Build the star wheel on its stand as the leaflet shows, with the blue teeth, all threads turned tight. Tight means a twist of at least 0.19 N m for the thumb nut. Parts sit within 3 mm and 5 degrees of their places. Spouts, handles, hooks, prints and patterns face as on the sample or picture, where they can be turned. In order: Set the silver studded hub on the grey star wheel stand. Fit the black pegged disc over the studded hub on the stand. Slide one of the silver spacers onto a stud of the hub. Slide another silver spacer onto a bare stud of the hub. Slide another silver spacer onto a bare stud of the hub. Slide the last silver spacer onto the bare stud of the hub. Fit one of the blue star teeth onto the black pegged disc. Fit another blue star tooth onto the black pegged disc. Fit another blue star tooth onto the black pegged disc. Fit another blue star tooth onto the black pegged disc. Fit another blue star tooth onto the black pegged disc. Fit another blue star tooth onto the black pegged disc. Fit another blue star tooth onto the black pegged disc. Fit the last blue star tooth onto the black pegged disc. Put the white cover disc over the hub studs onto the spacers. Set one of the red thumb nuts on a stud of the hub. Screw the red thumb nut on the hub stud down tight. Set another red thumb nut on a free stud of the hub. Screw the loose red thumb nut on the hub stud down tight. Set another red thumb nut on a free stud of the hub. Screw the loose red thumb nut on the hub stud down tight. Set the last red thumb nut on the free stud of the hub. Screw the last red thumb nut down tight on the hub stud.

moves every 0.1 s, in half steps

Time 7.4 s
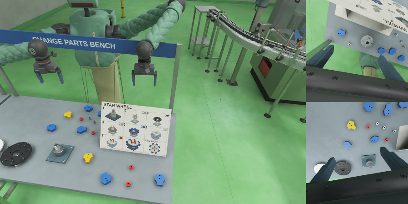C541 R356657469500600500600500498110e243642512 L492655465500600500400500502110e542571580

R497498503 L497496503
R498508499e503496497 L497482503
R500526494e498488499 L499462504
R499544485e495476503 L499432504e490492486
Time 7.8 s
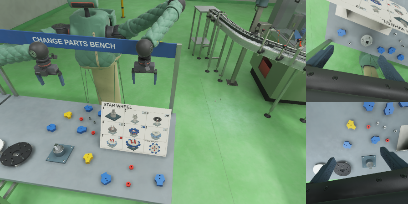C541 R356660468500600500600500498110e243640512 L493652465500600500400500502110e542570581

R497554478e497476503 L497408503e482472496
R492554466e505498497 L500396506
R500474513e511508493 L497518503e496508473
hold
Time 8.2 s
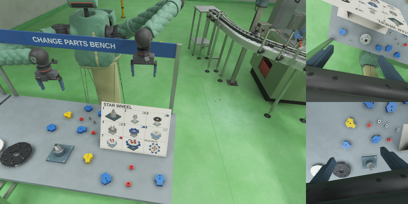C541 R355667465500600501600500498110e242638513 L492639466500600499400500502110e541568583

R504480514500500500500
hold
hold
R498500506 L499500504
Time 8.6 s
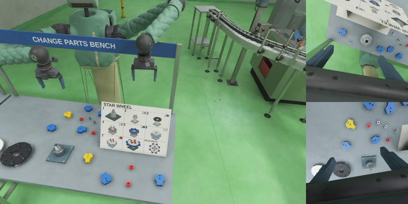C541 R356665467500600501600500498110e242638513 L492647465500600500400500502110e542570582

R497510503e508518496 L499510504e490512478
R497522501e508530494 L497520503e490524478
R497524501e508532494 L496522501e490526480
R497512501e508520494 L497510501e492516480
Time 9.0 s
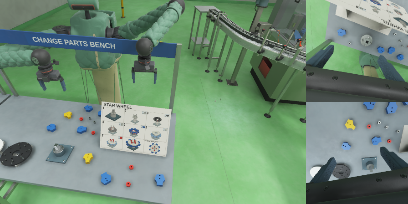C541 R356669467500600501600500498110e242642513 L492651465500600500400500502110e542574581

hold
hold
hold
L497496503
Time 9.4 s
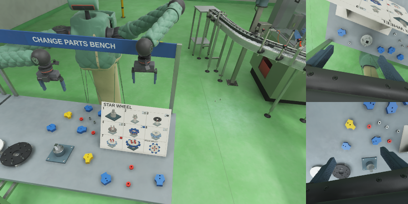C541 R356669467500600501600500498110e242643513 L493651466500600500400500502110e542574582

L497496501
L497470501
L497438503
L497442503
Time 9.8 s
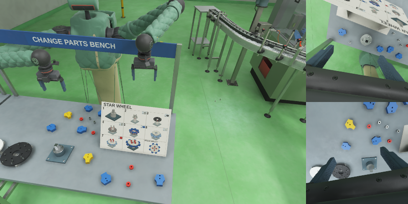C541 R356670467500600501600500498110e242643513 L492644465500600500400500502110e541573583

L496470505
L499494504
hold
hold
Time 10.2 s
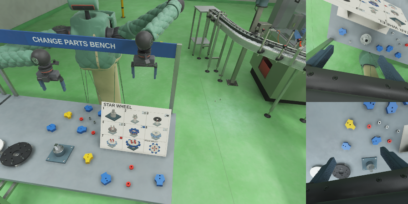C541 R356669467500600501600500498110e242643513 L492642465500600500400500502110e540572583

hold
L496494505
L496492507
hold
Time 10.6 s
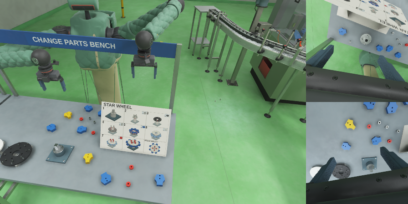C541 R356669467500600501600500498110e242643513 L492642466500600500400500502110e541572583

hold
hold
L499476504
L498450506
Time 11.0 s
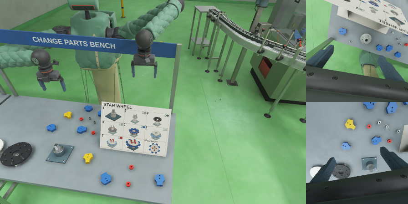C541 R356669467500600501600500498110e242643513 L492641466500600500400500502110e540571584

L501420509
L506400515
L512394521
L520394528
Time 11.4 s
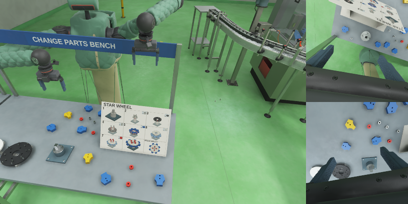C541 R356669467500600501600500498110e242643513 L494622468500600500400500502110e539567588

L532402538
L539408547
L547420555
L553432564
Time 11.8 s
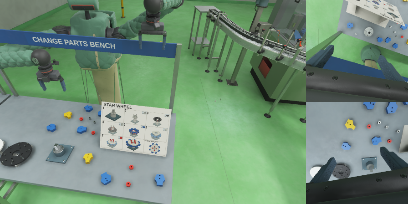C541 R356669467500600501600500498110e242643513 L504602478500600500400500502110e541566598

L560444572
L564456576
L567470577
L569480577
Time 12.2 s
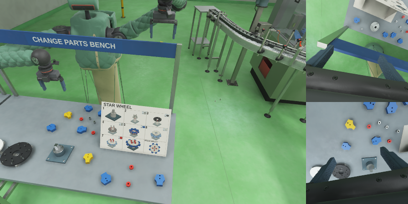C541 R356669467500600501600500498110e242643513 L517594492499600500400500502110e549573611

L571486580
L572492583
L571496584
L568498581
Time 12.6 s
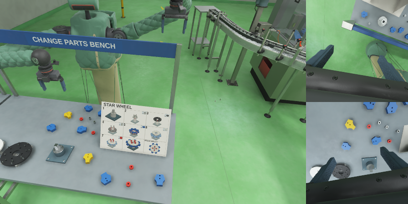C541 R356669467500600501600500498110e242643513 L534593511499600499400499502110e558589623

L562498573e519546538
L558498567e504514552
L554494566e491486565
L557494569e480468573
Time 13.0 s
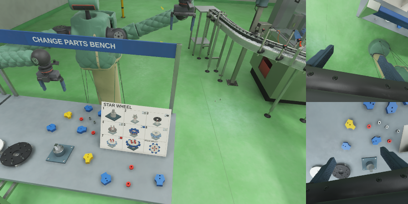C541 R356669467500600501600500498110e241643513 L547593524499600500400499502110e560596635

L557494569e471454577
L546496557e469454561
L533496540e475462538
L517498520e487478513
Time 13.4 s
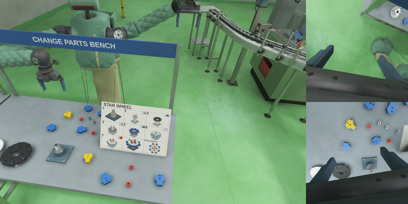C541 R356669467500600501600500498110e242643513 L557593535500600500400500502110e554588651

hold
hold
hold
L496496505
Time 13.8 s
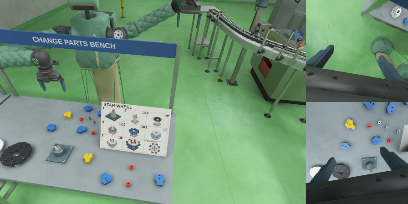C541 R356670467500600501600500498110e242643513 L557593535500600500400500502110e554587652

hold
L496494507
hold
hold
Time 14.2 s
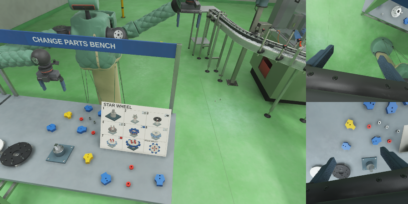C541 R356669467500600501600500498110e242643513 L557593535500600500400500502110e554587653

hold
hold
hold
R497502503e508508494 L496502505e502504488
R497514503e508520494 L496514505e502516488
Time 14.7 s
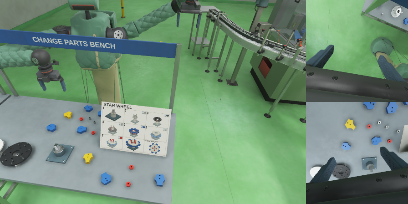C541 R356670467500600501600500498110e242643513 L557593535500600500400500502110e554587653

R497532503e510536495 L497530503e502532486
R499546502e508548494 L497544501e504544487
R499552502e508552494 L497550501e506548487
R497544501e508546494 L497544503e504544489
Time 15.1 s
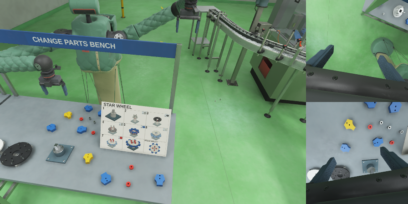C541 R356679467500600501600500498110e242652513 L557603535500600500400500502110e554596653

R497540503e508544496 L496540505e502542488
R497538503e508544494 L496536505e502542486
R497538503e510546495 L497536503e502542486
R497536501e510546495 L497538503e502540486
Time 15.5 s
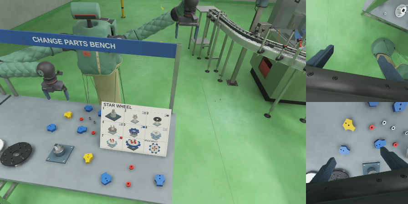C541 R356688467500600501600500498110e241661513 L557612535500600500400500502110e554605653

R499536502e510544495 L497536503e502540486
R499528502e510538495 L497526503e499534485
Re510522495 L497510503e499518485
R497500503 L497498503
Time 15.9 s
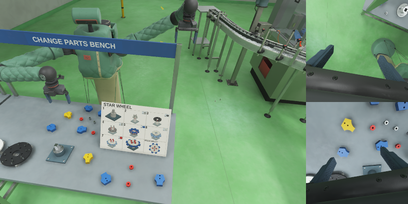C541 R356694467500600501600500498110e242668513 L557618535500600500400500502110e554612652

hold
hold
hold
R506498496501514503500e516480490
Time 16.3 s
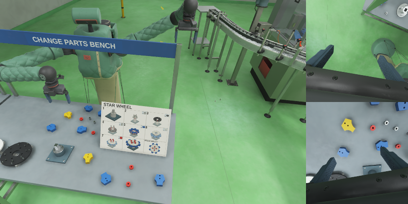C541 R356694467500600501600500498110e242668513 L557618535500600500400500502110e554612652

R512498489504532506500e525448487
R518496483508550507500e534422486
R519498481512566508500e542444482
R521490480513572506500e545470479
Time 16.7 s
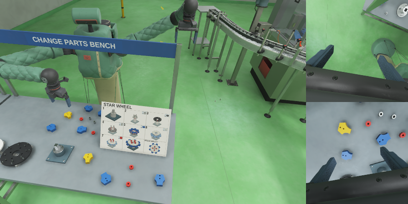C541 R360694463496600507593506465110e247655510 L557618535500600500400500502110e554612652

R521494482515574507500
R520492483515576505500
R521492486515576501500
R521492486515574499500
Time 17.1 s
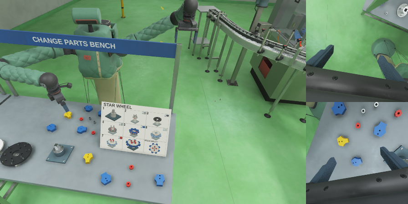C541 R365693459500598520561516422110e253654507 L557618535500600500400500502110e554612652

R521490486516574497500
R523488487515576494500e510502495
R524486485513576494500
R523484482511574491500
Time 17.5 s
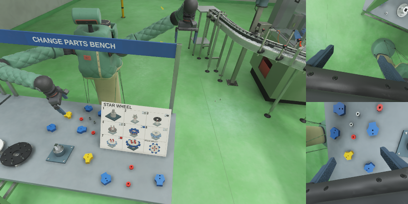C541 R370691456516595526513524404110e253654507 L557618535500600500400500502110e554612652

R523486480512576489500e491526501
R523484480511576487500e486528504
R523484480509574486500
R523480476506576483500
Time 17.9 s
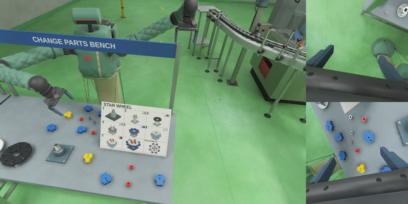C541 R375689451538591519462533414110e249657509 L557618535500600500400500502110e554612652

R523480476503574484500
R523476474501574484500
R524474472501570484500
R518476477498556487500
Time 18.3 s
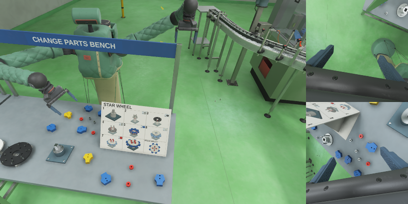C541 R381684445552585496428541445110e245655512 L557618535500600500400500502110e554612653

R512480483497540491500e502482501
R505488491498522493500e504486499
R498494499501508498500e508496496
hold
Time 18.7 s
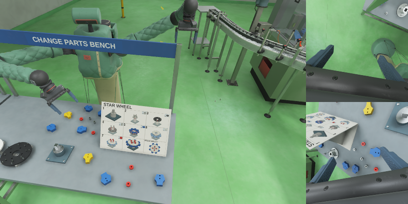C541 R383682442554583485420544459110e243652513 L557618535500600500400500502110e554612652

hold
R499498502
hold
R499496504
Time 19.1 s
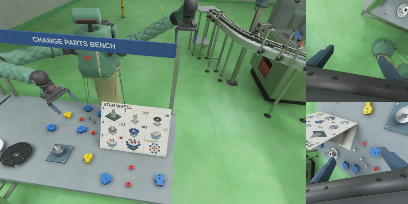C541 R383682442554583485420544459110e244652513 L557618535500600500400500502110e554612652

hold
hold
R497496503
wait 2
B500502500
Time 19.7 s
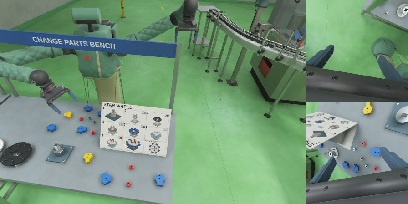C541 R383682442554583485420544459110e244652513 L557618535500600500400500502110e554612652

B501508499
B503516499
B505525498
B506533497
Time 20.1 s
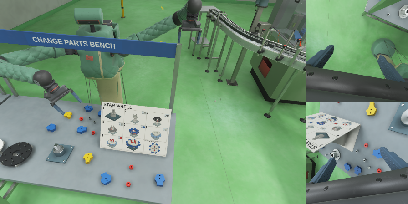C541 R389682441554583484420544460110e250652512 L564618533500600500400500503110e560612651

B507540496
B507544497
B508547497
B509550496
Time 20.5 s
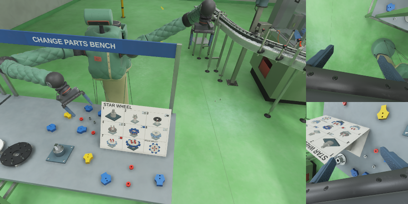C541 R407682437553583484419544460110e267652510 L582618527500600500400500504110e578612645

R495496503 B509550495
B508549496
B508547496
B508543497
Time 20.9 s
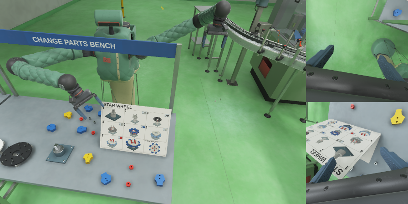C541 R423682433553583483419544461110e285652507 L599618521500600500400500505110e599612638

B507536497
B505530498
B503521498
B502512499
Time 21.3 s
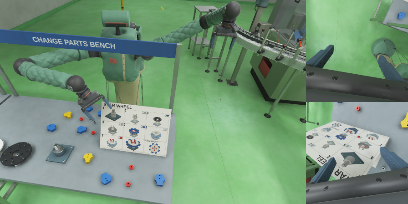C541 R434682430553583483419544462110e296652506 L612618517500600500400500506110e612611634

hold
hold
hold
hold
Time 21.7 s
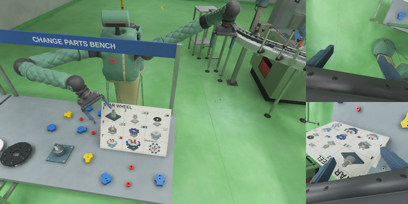C541 R434682430553583483419544462110e298652505 L611617517500600500400500506110e613611634

hold
R499486510498500499460
R491472522497500497460
R483468545494500492460
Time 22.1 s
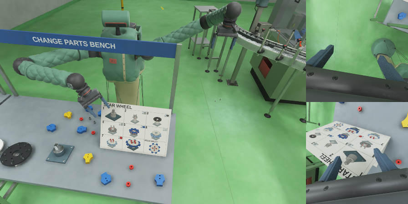C541 R434679433554582482419545461071e296651506 L612618516500600500400500506110e613612634

R480476567493502489500
R482492580493508489500
R491508585492514491500 L497496503
R504530579497522495500 L499498502
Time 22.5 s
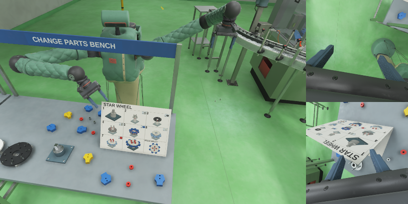C541 R431679449558577473420548465062e286651514 L611618517500600500400500506110e613612634

R514548572503532499500e498486506
R526564561509540505500
R535574554514546509500
R545578548519552513500
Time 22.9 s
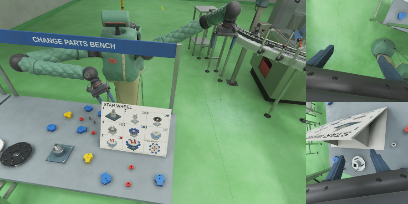C541 R437691460547580464412547490062e289648512 L612618517500600500400500506110e613612634

R552576547525554514500
R560572547530556516500e623482427
R565564545534556518500
R572554545536556518500
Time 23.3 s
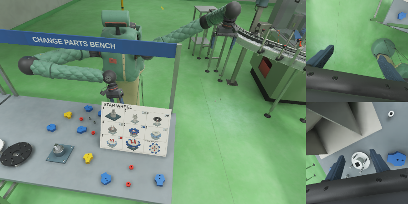C541 R451709470520593469414531540062e311645499 L612618517500600500400500506110e613612634

R575550546541558518500
R574540543541556516500
R565532538538550512500e611522463
R551528531529540507500e587526474
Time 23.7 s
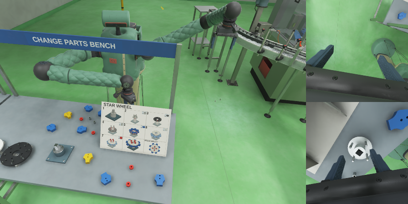C541 R467718479501600494435506576062e338647488 L612618516500600500400500506110e613611634

R531526521520526504500e558524483
R513524511510512501500e533524490
R504520506
R499512502500500500500
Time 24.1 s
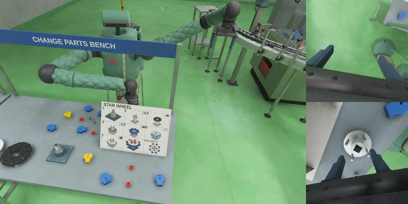C541 R470723480500600500441500581062e345651486 L611618517500600500400500506110e612611634

hold
hold
hold
hold
hold
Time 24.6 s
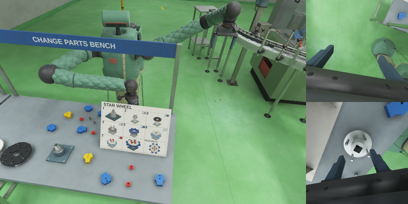C541 R470723480500600500441500581062e345651486 L612618517500600500400500506110e613611634

R495496503
hold
hold
hold
